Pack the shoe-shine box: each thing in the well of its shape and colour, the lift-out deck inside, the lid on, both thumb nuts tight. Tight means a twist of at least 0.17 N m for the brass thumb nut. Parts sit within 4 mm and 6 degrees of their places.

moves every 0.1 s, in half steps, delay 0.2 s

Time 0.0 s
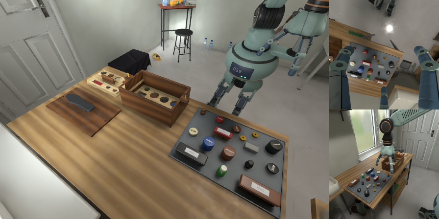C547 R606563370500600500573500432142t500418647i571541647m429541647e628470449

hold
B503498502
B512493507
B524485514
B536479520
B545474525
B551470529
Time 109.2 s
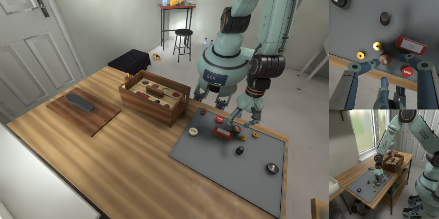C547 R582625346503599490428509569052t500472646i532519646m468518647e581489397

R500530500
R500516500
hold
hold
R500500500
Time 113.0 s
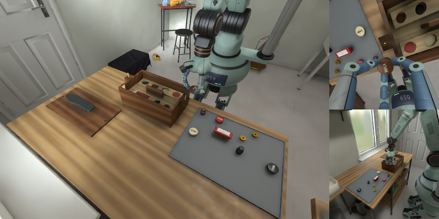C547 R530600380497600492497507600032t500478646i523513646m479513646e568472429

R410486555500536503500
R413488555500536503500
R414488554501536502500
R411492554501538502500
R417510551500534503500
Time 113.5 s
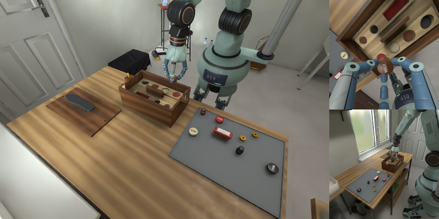C547 R506596395494600494530508595032t500478646i523513646m479512646e561473433

R426530546500530503500
R447554533500522503500
R467568521501514502500
R485562508501506502500
R494546502
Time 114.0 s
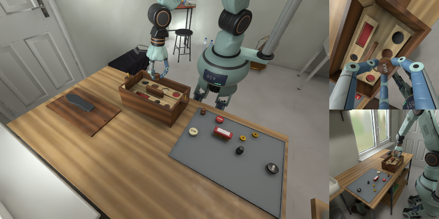C547 R489606406492600495552508585032t500478646i523513646m479512646e548479432

R500524500t500508497i487494495m514494494
R500508500t500505498i491496497m510497496
hold
hold
Rm510495496
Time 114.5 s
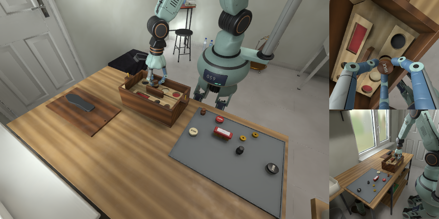C547 R489612406491600495552509585033t500478646i523514646m479513646e544482430

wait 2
R500502500
R502506499
R503508500498502501500
R503508500
R500508500
R500510500
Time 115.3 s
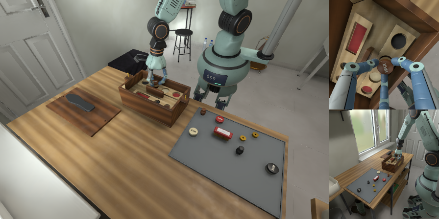C547 R489613406491599495553509584033t500478646i523514647m479513646e544482430

R500510500
R500508500
R500506500
hold
hold
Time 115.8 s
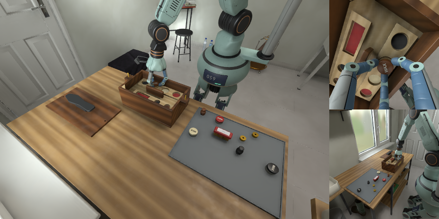C547 R489616406491599495553509584033t500478646i523514647m479513646e542484429

hold
Rt500495499i504502500m497502499
Rt500497499i503502500
Rt500496499i503502499
Rt500494500i502502499m496502500
Rt500492501i501501500m496502501
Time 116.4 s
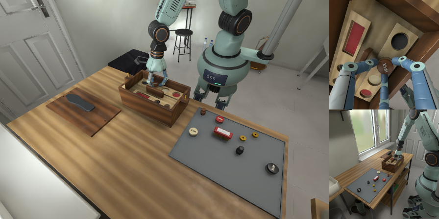C547 R489616406491599495553509584038t500475645i526515647m477514645e542484429

Rt500493502i500500501
Rt500496503m496503502
Rt500501502m495504501
Rt500503502m495505501
Rt500505500
Rt500506499m498504501
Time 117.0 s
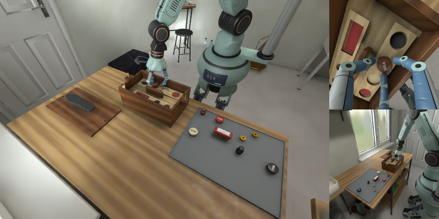C547 R489616406490599495553510584046t500471647i527516647m472517647e543484429

Rt500501499m499503501
R503498500t500498499m500502500
R503480500m501501500
R504458499502498499500m502500500
R512434487502494499500t500499500m502498500
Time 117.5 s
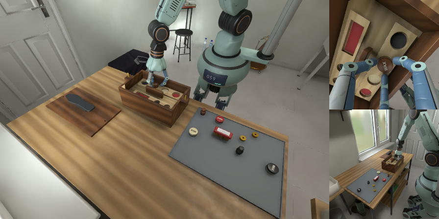C547 R489614406491599495553509584045t500473646i527516647m472518647e544483429

R522422467500490500500t500498500i501500500m501498500
R538436446500484500500m500498500
R549458428502478499500m499499500
R555478420502474499500t500499501
R558490414500474500500
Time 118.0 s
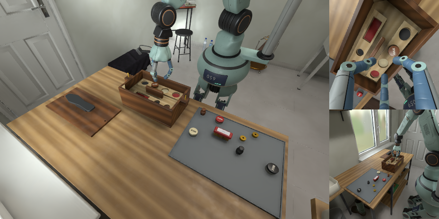C547 R497598395491599495543508590045t500471646i527516647m473516647e556476431

R561496415499474498500
R561498415499474498500
R559498413499474498500
R561498415499474498500
R559498416499474498500
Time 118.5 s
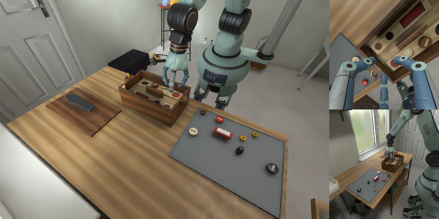C547 R513596372493600493519508598046t500470647i527516647m472516647e561476424

R559502416499474498500
R558512417499474498500
R555528423499476498500
R542548439497480500500
R528564459497486500500
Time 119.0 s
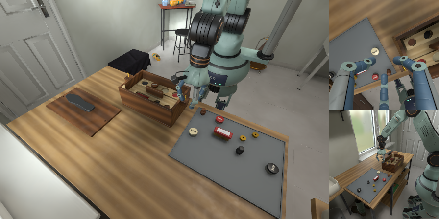C547 R529599349495600492495508600046t500470647i527516647m472516647e564481413

R514576480
R506576492
R502564499
R500544500
R498522501
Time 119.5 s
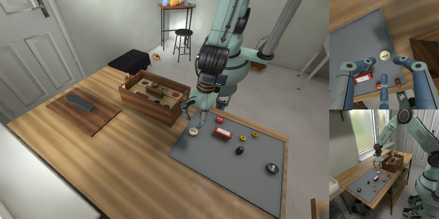C547 R533618343496600491489508599046t500470647i527516647m472516647e561491402

R498508501
R500502500500498500500
hold
hold
hold
